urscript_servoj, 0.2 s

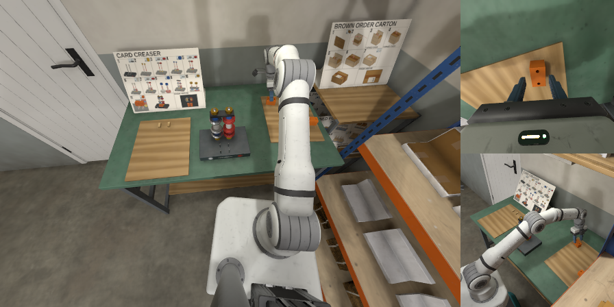R joints -3 57 55 -13 70 102, 767 -15 62, -2 -21 -98, 100 -8 -1, 47. Torso joints 449. Base. Camera -8 156 646, 53 5 -85, 9 -100 0
servoj([-0.0447, 0.9927, 0.9674, -0.2244, 1.2229, 1.7781])
rq_move(145)
set_torso([0.449])
set_base([0.000, 0.000, 0.0000])

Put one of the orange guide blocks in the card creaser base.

servoj([-0.0404, 1.0034, 0.9559, -0.2245, 1.2228, 1.7738])
set_base([0.000, 0.000, 0.0004])
